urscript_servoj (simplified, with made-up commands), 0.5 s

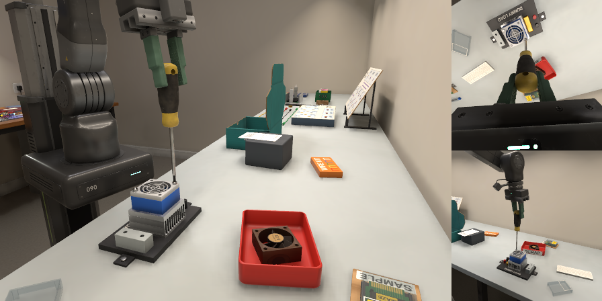R joints 0 14 94 0 60 0, 486 -65 1065, 20 0 -98, -1 100 0, 31. Torso joints 438. Camera 853 -383 1089, -60 75 -29, 78 63 -1
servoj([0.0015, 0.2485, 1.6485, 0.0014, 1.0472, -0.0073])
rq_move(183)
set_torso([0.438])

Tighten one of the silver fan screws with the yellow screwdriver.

servoj([-0.0554, 0.2660, 1.6645, -0.1466, 1.0667, 0.7751])
rq_move(204)
